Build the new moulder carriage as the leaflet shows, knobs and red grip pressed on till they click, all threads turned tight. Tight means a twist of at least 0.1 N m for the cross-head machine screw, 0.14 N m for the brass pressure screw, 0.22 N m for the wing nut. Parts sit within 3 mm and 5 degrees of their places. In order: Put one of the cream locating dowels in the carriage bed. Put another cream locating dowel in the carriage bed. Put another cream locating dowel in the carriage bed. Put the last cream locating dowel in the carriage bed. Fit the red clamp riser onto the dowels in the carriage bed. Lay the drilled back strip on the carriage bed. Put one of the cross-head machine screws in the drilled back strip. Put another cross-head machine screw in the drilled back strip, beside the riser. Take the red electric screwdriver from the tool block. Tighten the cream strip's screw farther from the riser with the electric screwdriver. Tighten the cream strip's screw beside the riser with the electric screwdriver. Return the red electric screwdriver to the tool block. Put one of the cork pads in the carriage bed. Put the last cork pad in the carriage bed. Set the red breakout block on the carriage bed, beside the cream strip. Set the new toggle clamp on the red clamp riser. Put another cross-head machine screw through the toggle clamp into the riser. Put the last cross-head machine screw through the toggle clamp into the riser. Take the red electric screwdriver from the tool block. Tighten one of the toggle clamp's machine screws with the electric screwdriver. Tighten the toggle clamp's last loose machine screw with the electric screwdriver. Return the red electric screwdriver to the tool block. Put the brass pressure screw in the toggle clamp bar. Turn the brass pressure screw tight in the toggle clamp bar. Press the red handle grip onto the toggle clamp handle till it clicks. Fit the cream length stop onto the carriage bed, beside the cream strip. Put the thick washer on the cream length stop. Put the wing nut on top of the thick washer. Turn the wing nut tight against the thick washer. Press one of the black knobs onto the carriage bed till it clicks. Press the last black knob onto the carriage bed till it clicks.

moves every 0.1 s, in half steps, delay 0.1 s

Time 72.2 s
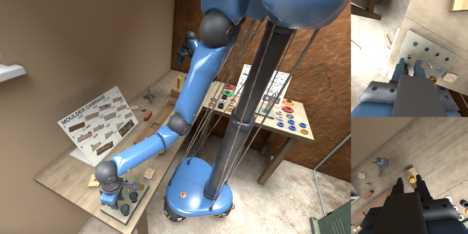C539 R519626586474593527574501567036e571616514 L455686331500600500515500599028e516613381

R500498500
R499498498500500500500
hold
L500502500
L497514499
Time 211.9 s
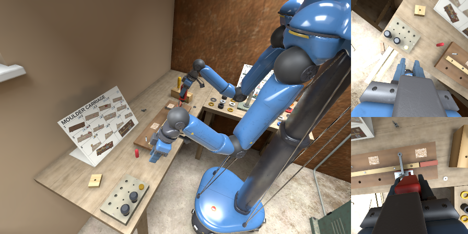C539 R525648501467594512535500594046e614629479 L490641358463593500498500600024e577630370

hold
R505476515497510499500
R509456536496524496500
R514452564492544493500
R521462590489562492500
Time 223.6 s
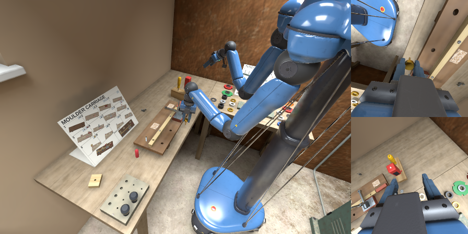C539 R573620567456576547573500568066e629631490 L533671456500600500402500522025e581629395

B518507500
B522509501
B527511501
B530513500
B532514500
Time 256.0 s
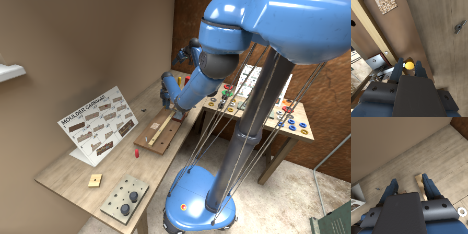C539 R513620567456576547573500568066e570631491 L498679501500600500436500577033e522616426

L502500499500384500500
L500500500500392500467
L500500500500434500500
L500500500500478500500
hold
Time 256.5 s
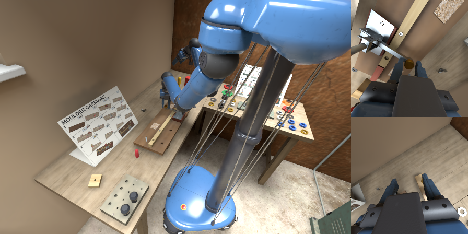C539 R513620567456576547573500568066e570631491 L498678502500600500400500493033e522615426

hold
hold
L500500500500508500500
L500500500500550500500
L500500500500594500500
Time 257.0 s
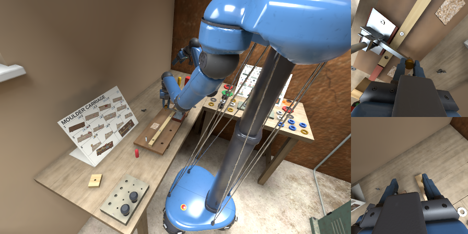C539 R513620567456576547573500568066e570631491 L498679502500600499400500494024e522615426

L500500500500612500500
L502500499500616500500
L502500499500616500500
L502500499499616498500
L502500499499618498500
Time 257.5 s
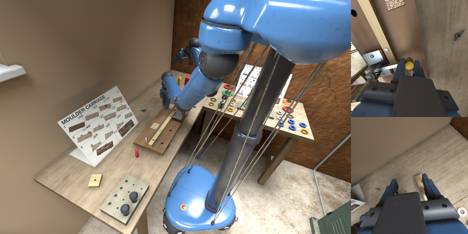C539 R513620568456576547573500568066e570631491 L498679502499600500443500582024e522616426

L501500497500618500500
L501500497500616500500
L503500496497616499500
L503500496497616499500
L503500496499616498500
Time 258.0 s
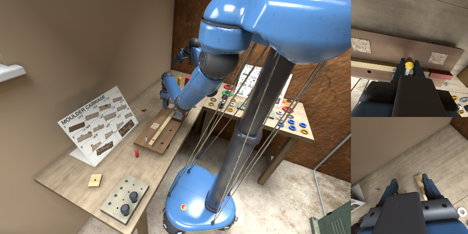C539 R513620568456576547573500568066e570631491 L498679502500600500549500587024e522616426

L503500496498616501500
L503500496498618501500
L500500496497618499500
L500500496498616501500
L500500496498616501500
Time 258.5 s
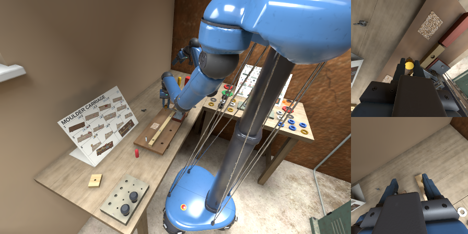C539 R513620568456576547573500568066e570631491 L498679502500600500600500493024e522616426

L500500496498616501500
L500500496498616501500
L500500496498616501500
L498500496498616501500
L498500496498616501500
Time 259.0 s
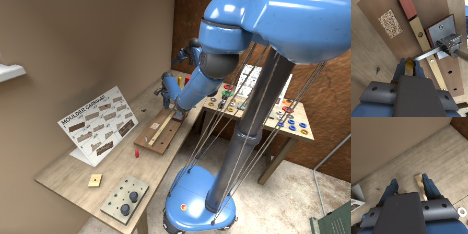C539 R513620568456576547573500568066e570631491 L498679502500600500537500407024e522616426

L498500496500616500500
L498500496500616500500
L499500498498616501500
L499500498498608501500
L499500498500568500500
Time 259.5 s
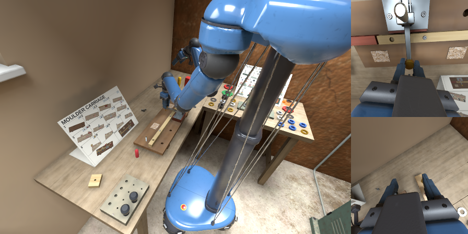C539 R513620568456576547573500568066e570631491 L498679502500600500432500426024e522616425

hold
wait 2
L499500498500500500510
L499500498500500500509
hold
hold
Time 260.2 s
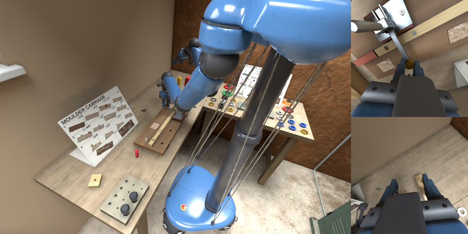C539 R513620567456576547573500568066e570631491 L498679502500600500413500450024e522616425

hold
L500498500
L501498502500492500500
L501498502500454500500
L500498500500412500500
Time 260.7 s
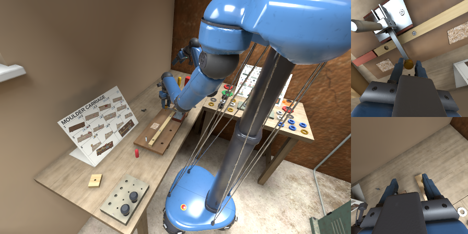C539 R513620567456576547573500568066e570631491 L498679501500600500415500448033e522616425

L500498500500392500500
L500500500500388500500
L500500500500390500500
L500500500500390500500
L500498500500390500500
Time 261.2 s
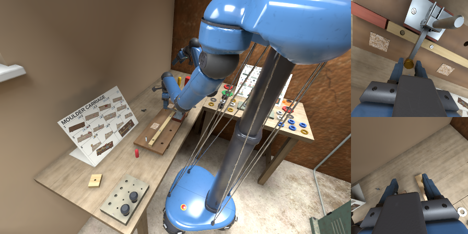C539 R513620567456576547573500568066e570631491 L498679502500600500495500400033e522616426

L502498499500390500500
L502500499500388500500
L500500500500390500500
L500498500500390500500
L500498500500390500500
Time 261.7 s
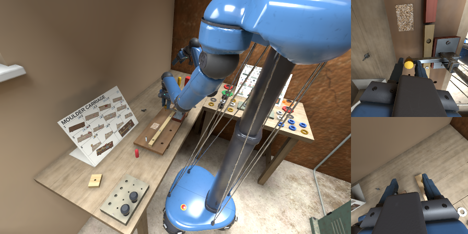C539 R513620567456576547573500568066e570631491 L498679502500600500585500448033e522616425

L499500498500390500500
L500500500500396500467
L500500500500436500500
hold
hold
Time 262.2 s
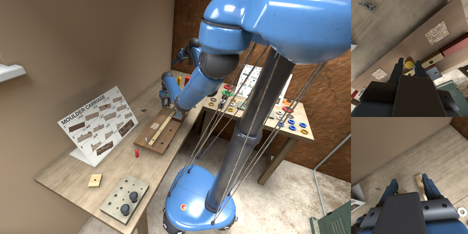C539 R513620567456576547573500568066e570631491 L498679502500600500593500536033e522616425

L500498500500500500500
hold
L499498498500508500500
L499498498500550500500
L499500498498594501500
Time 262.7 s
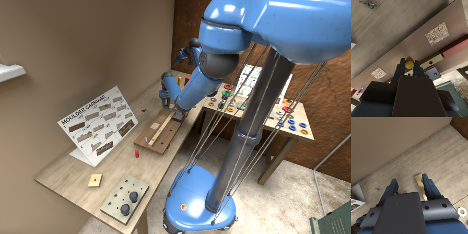C539 R513620568456576547573500568066e570631491 L498679502500600500594500534024e522616425

L500500500498612501500
L500500500500614500500
L502500499500616500500
L501500497500616500500
L501500497500614500500
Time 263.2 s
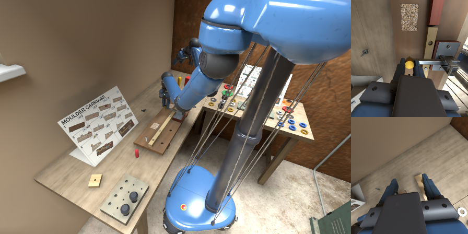C539 R513620567456576547573500568066e570631491 L498679502500600500578500438024e522616426

L501500497498614501500
L501500497498616501500
L501500497500616500500
L501500497499616498500
L501500497497610499500
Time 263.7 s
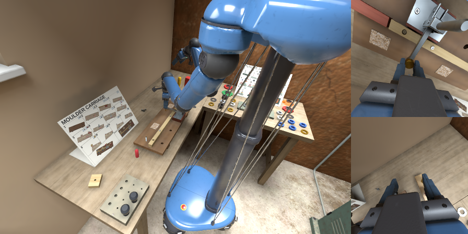C539 R513620568456576547573500568066e570631491 L498679502500600500480500402025e522616425

L501500497498574501500
L501498497500536500500
L501498497500520500500
L499498498500514500500
L499498498500508500500
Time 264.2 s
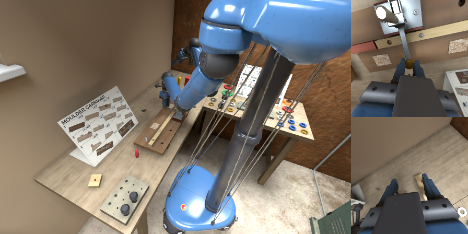C539 R513620568456576547573500568066e570631491 L498679502500600500429500430025e522616426

hold
hold
L499498498500504500513
hold
hold
hold
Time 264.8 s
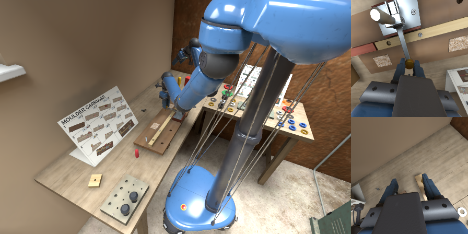C539 R513620568456576547573500568066e570631491 L498679502500600500426500432027e522616425

L500500500
hold
hold
hold
L500478500
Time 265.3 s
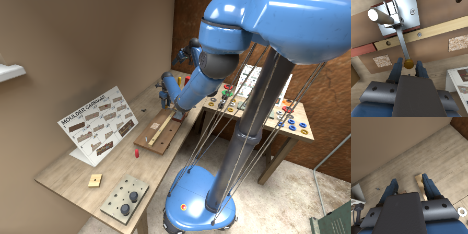C539 R513620567456576547573500568066e570631491 L498679502500600500426500433037e522616426

L498458492500494500508
L482462451506466499500
L465478408513436498500
L459492386513420496500
L457502381514416493500
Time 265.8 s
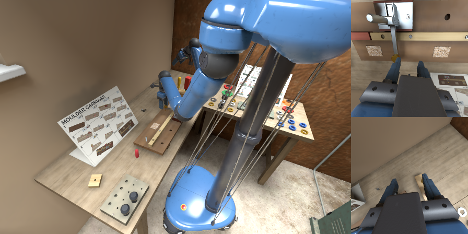C539 R513620568456576547573500568066e570631491 L493671489500600506452506413045e523622414

L457512381513416491500
L458520383513416491500
L458522384514418488500
L458522384514418484500
L458522383513418482500
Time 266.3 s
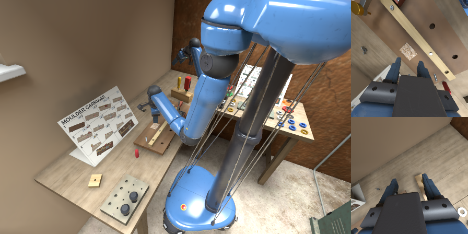C539 R513620567456576547573500568066e570631491 L481675456499598521530520407045e530632385

L456522384513420482500
L456522384514420478500
L458522384514422475500
L458524384514422475500
L458522387514424473500
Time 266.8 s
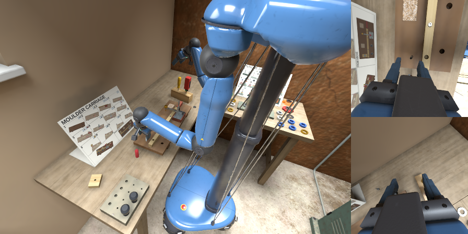C539 R513620567456576547573500569066e570631491 L469681424499594535589516458045e542633373

L462518401512434474500
L470514421510450479500
L482510455505472487500
hold
L500500500498500501500
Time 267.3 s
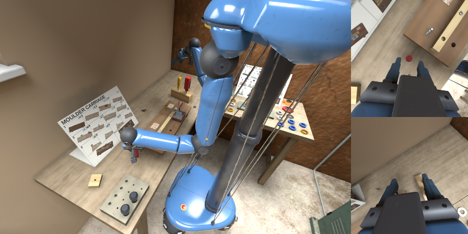C539 R513620567456576547573500568066e570631491 L462684403498590543600500504045e543633375

hold
L501502502
L499518507
L498534514
L498540519
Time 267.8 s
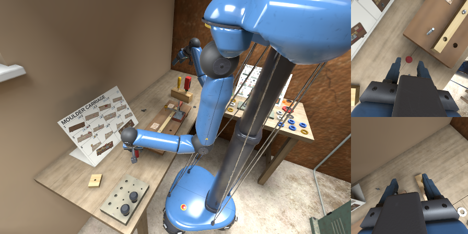C539 R513620567456576547573500568066e570631491 L462687405498591542600500504045e543633375

L498540519
L498538519
L499534516
L500520509
hold
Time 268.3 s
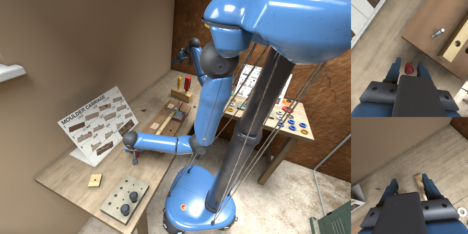C539 R513620567456576547573500568066e570631491 L461698409498591542600500504045e541633375

hold
L502500499498498501460
L500500500498500501460
L500498500500500500460
hold
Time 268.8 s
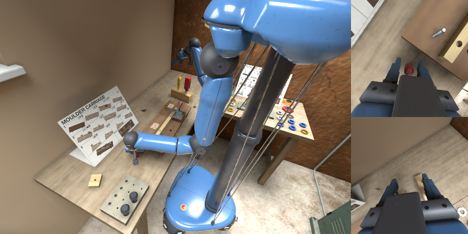C539 R513620567456576547573500568066e570631491 L461698410498591542600501504045e541633375

L500500500500500500460
hold
hold
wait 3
L506466508500502500500
L513430518500506500500
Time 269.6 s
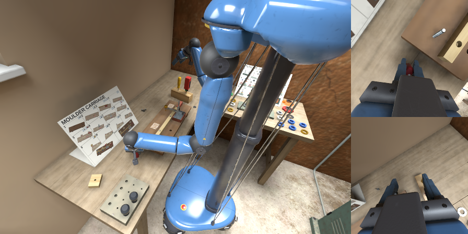C539 R513620567456576547573500568066e570631491 L461698410498591542600500504020e541633375

L527412536498514501500
L539406552498518501500
L547410564497522499500
L553422572497524499500
L559440583497528499500
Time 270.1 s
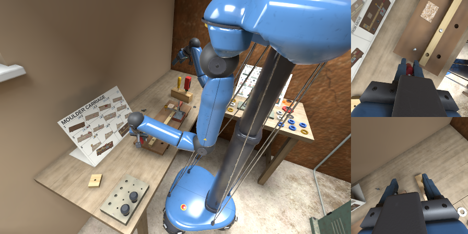C539 R513620567456576547573500568066e570631491 L470675421502592539600502491020e543633373

L565454591499530498500
L569462595499532498500
L571466599499532498500
L574468600499532498500
L574468600501532497500
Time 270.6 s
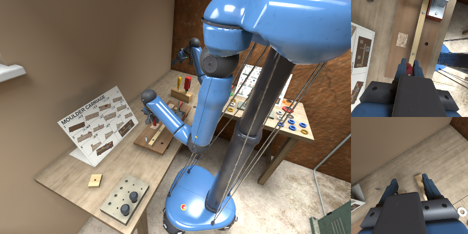C539 R513620567456576547573500568066e570631491 L487662445512593535593501464020e538633376

L572466600503532496500
L571466599503532496500
L571468599503532496500
L571468599503532496500
L574466600504532496500
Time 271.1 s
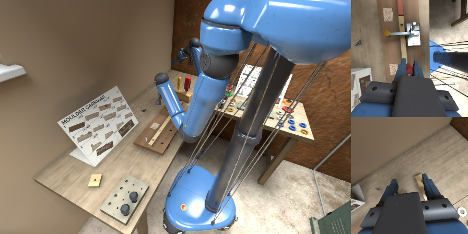C539 R513620567456576547573500568066e570631491 L507653472524592530578500438020e529631391

L571470594504530496500
L553488572505524497500
L534508546504516498500
L515510522
L504502504
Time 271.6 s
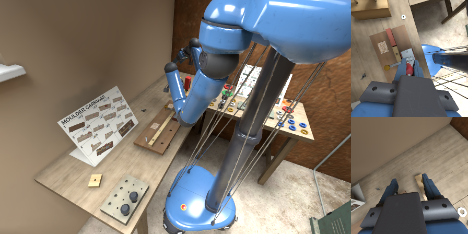C539 R513620568456576547573500568066e570631491 L523649494533591525561500421020e527626409

hold
L500500500
hold
L501508502
L503514501
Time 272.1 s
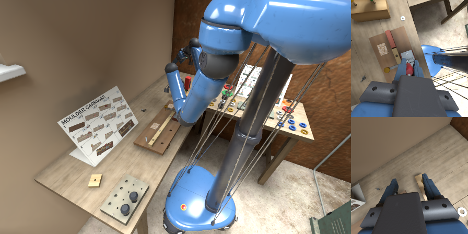C539 R513620567456576547573500568066e570631491 L523650495533591526561500421020e527625409

L502516499
L499514498
L499508498
hold
hold
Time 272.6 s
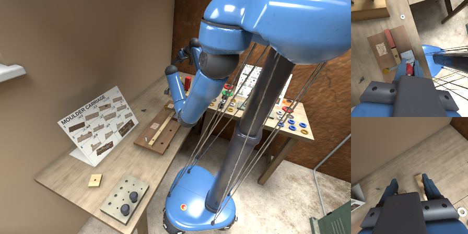C539 R513620567456576547573500568066e570631491 L524653495533591526561500421020e528626408

L500516500
L500530500
L500536500
L500532500
L500526500
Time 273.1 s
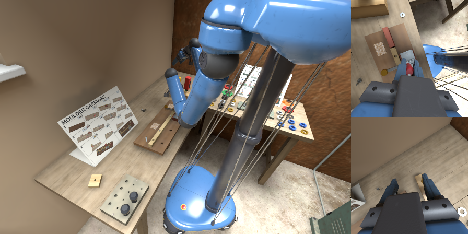C539 R513620567456576547573500568066e570631491 L524659495533591525561500420020e528626406

L500520500
L500518500
L500520500
L500522500
L500518500
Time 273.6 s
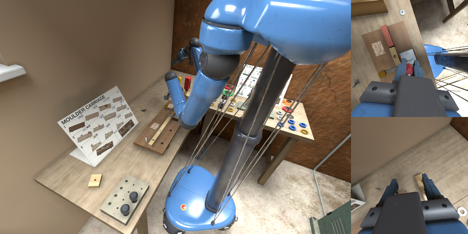C539 R513620567456576547573500568066e570630491 L524663495533591526561500420020e528627406

L500514500
L500506500
L500500500
L500494500
hold
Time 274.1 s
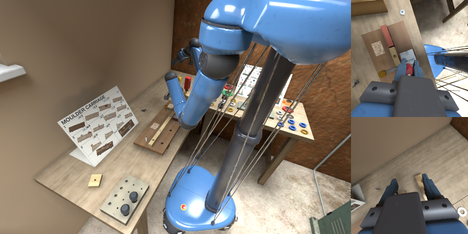C539 R513620567456576547573500568066e570631491 L524663495533591526561500420020e528627406

hold
hold
L500494500500500500513
hold
hold
hold
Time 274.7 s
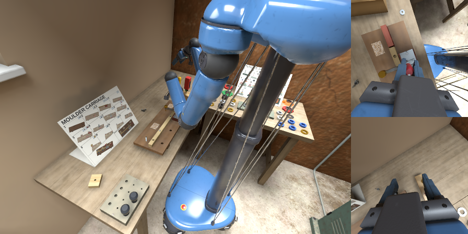C539 R513620568456576547573500568066e570631491 L524662495533591526561500420025e528627405

hold
hold
hold
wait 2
L502476499
L500450500
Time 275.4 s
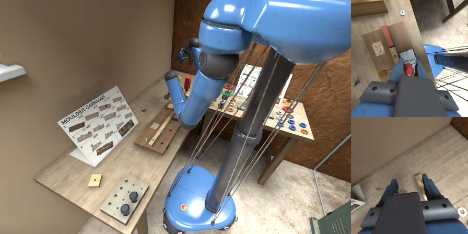C539 R513620567456576547573500568066e570631491 L523662495533591526561500421033e528627406

L500438500
L495444494500498500539
L466478459494492501500
L434514421489484501500
L420532401487480502500
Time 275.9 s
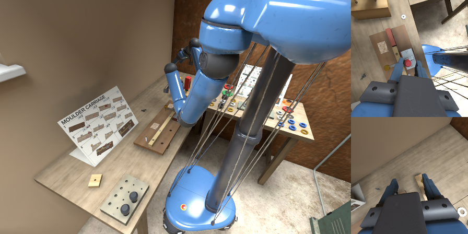C539 R513620568456576547573500568066e570631491 L520650491532591525563499422034e527626407

L418534398488480504500
L419534400491480504500
L419534400492480506500
L417534400492478506500
L417534400489478505500
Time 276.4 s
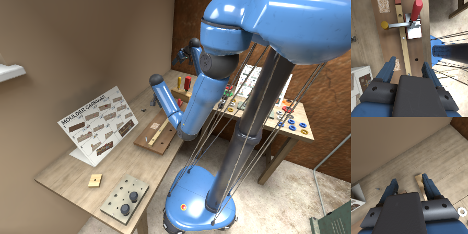C539 R513620567456576547573500569066e570631491 L498659463525594522577495436072e527631390

L417534400487478506500
L416534399487478506500
L418534398487478504500
L418534398486478503500
L418534398486478503500
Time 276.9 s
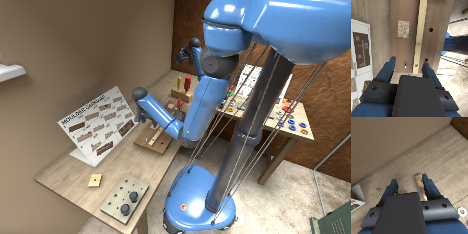C539 R513620567456576547573500568066e570631491 L475668436517597517589493455072e528632382

L418534398486478503500
L415532397487478504500
L415532397489478505500
L416534399490478507500
L416532399490478507500
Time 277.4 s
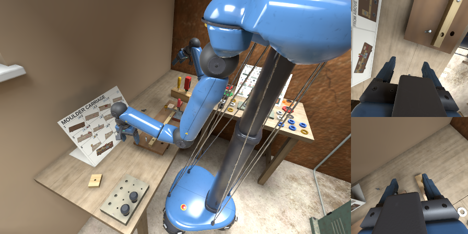C539 R513620567456576547573500568066e570631491 L452677407512599510597491476072e521631380

L416532399491478509500
L418532398491478509500
L418532398491478509500
L417530400491478509500
L427526411493480508500
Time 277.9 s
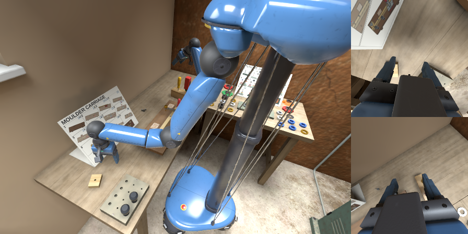C539 R513620567456576547573500568066e570631491 L429686380504600504600496497072e507627376

L443520430495484507500
L467512461496492504500
hold
hold
hold
